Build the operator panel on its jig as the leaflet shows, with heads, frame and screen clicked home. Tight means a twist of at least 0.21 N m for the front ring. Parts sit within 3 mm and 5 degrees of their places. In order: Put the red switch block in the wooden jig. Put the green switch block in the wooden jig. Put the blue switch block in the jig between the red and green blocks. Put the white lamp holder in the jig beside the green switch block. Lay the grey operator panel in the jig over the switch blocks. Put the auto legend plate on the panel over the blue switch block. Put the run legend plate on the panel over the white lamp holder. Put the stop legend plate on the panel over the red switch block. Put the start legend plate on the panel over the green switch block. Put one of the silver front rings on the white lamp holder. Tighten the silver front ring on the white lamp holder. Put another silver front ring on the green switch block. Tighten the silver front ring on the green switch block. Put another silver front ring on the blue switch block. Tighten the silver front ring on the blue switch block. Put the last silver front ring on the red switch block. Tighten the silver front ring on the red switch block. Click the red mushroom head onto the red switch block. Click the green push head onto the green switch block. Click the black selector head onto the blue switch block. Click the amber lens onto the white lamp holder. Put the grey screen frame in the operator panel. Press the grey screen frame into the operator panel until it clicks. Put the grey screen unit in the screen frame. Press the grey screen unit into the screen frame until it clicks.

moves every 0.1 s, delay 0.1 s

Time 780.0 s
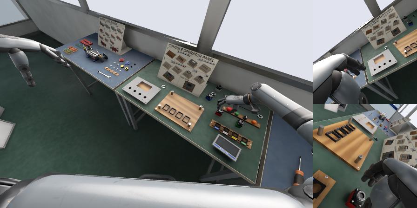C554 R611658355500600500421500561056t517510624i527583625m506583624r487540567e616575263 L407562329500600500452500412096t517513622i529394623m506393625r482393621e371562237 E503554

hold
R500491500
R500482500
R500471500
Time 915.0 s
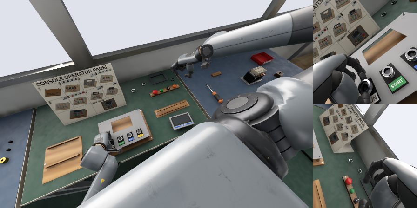C558 R530606362499600500415500553019t517522608i526570609m506544575r487540566e597509292 L433663290499600501540502408012t517474607i526435608m506456566r487458559e427613178 E467557

L500499502500554499500i499517492m500499498
L500499502500553498500t503485495i499516493
L499499502500550498500t504486495i499515493
L498499501500546498500t504487495i499514493
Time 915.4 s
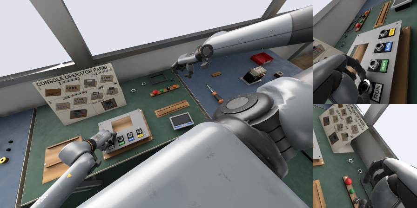C558 R531606362500600500415500553019t517522608i526570609m506544575r487540566e597509292 L434663292500600502462501408012t516474607i526436608m506455564r486457557e395595187 E467557

L498499501499545499500t503489496i499513494
L499499501499546499500t502490496i499512494
R499500500 L500499501499548499500i499512495
L502499500499552498500t501491496i499511495
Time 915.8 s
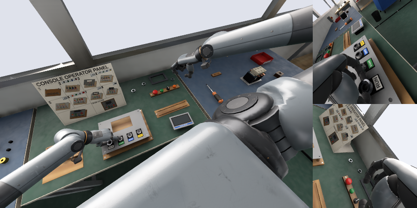C558 R531606362500600500415500553019t517522608i526570609m506544575r487540566e597509292 L434664292501600501408501461012t517474608i526435609m506455564r486457557e381578207 E467557

L502499500499555498500
L502499500499555499500t502491497
R501500500 L502499500499555500500t501494498i499508497
L502498500499555500500t500499500i500502500
